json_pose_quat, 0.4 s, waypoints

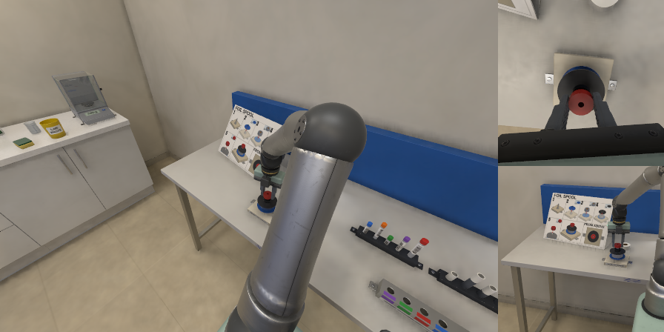R 287 -385 98, 0 0 -100, -98 -20 0, 35. Base. Camera -11 84 667, 51 -60 -61, -76 -65 0
{"arm": {"position": [0.287, -0.385, 0.098], "rotation": [0.002, -0.774, 0.633, 0.000], "gripper": 0.035}, "base": [0.000, 0.000, 0.000]}

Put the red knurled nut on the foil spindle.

{"arm": {"position": [0.286, -0.385, 0.097], "rotation": [0.002, -0.549, 0.836, -0.001], "gripper": 0.000}}
